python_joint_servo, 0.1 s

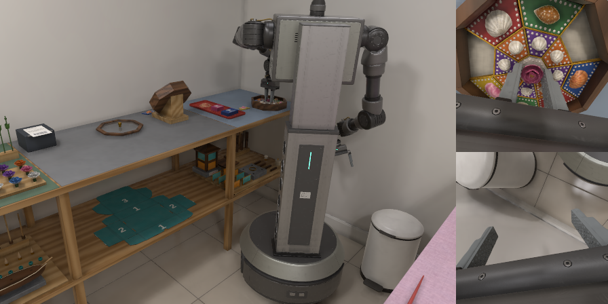R joints 1 13 -24 69 -45 -87 74, 259 -277 534, -29 -31 -90, 8 93 -35, 110. L joints 83 11 -110 71 -68 0 109, 576 127 822, 1 0 -100, 67 74 1, 30. Torso joints 767. Base. Camera -1609 326 1423, 91 2 -40, 3 -100 3
right.servo_j([0.017, 0.228, -0.419, 1.209, -0.782, -1.524, 1.291])
right.gripper.move(0.110)
left.servo_j([1.446, 0.185, -1.914, 1.234, -1.180, -0.006, 1.905])
left.gripper.move(0.030)
torso.move(0.767)
base.move(0.000, 0.000, 0.000)

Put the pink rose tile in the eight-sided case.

left.servo_j([1.437, 0.182, -1.918, 1.223, -1.173, -0.010, 1.898])
left.gripper.move(0.027)
